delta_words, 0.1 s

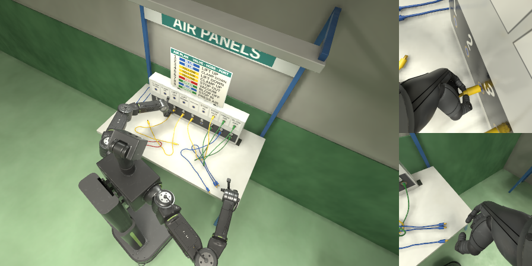R 271 1163 440, -39 78 49, 91 42 5, 14, tips 14 21 90, 14 58 91, 5 37 62, -9 34 56, -18 33 50. L -81 1346 1141, 76 62 16, 64 -70 -33, 0, tips 14 -32 89, 16 -46 91, 6 -37 55, -9 -35 48, -18 -35 44. Base. Camera 2212, 8 81 58, 99 -10 0

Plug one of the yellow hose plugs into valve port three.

R right 1 down 1 away 3 tipaway 0 open 1t500499501i499500501m500500500r500500499l500500500 L right 5 up 3 away 9 tipaway 0t503485490i504517489m500500499r500500500l500500500 B500500500
